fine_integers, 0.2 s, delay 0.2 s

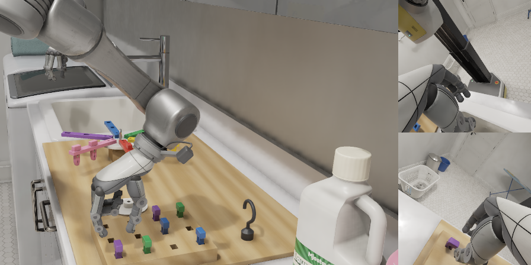R 371 -540 98, 0 1 -100, -100 9 0, 19, tips 15 26 134, 16 76 135, 7 47 80, -11 44 71. L 444 485 187, 0 0 -100, 73 69 0, 38, tips 14 -23 134, 26 -77 136, 7 -77 136, -11 -43 71. Base. Camera 146 -1330 541, 42 86 -30, 90 -42 4
37150,-53960,9784,-21094,23135,78,1888,1459,2633,13405,1616,7598,13516,672,4683,7971,-1077,4367,7113,44376,48492,18668,-12459,-28830,17,3774,1411,-2346,13417,2614,-7743,13562,712,-7735,13551,-1100,-4327,7119,0,0,0

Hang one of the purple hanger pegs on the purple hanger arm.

37042,-54479,9391,-21614,22737,1,1844,1435,2576,13428,1601,7549,13508,661,4669,7968,-1075,4367,7122,44452,48506,18603,-12458,-28825,28,3767,1361,-2343,13424,2612,-7697,13560,709,-7671,13550,-1102,-4326,7129,9,-3,-2
